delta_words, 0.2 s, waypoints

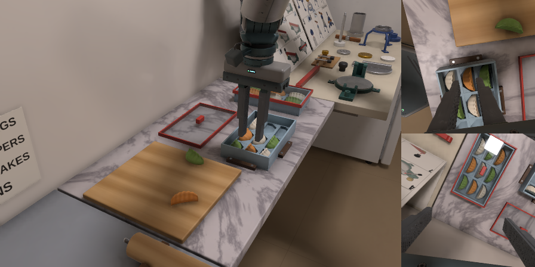R 132 247 1058, 0 100 0, -20 0 -98, 128. L 113 407 705, 0 100 0, -86 0 52, 29. Camera 473, 0 50 86, 100 0 0

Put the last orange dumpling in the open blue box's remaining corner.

R left 1 tipaway 0 L left 25 up 6 near 28 cw 8
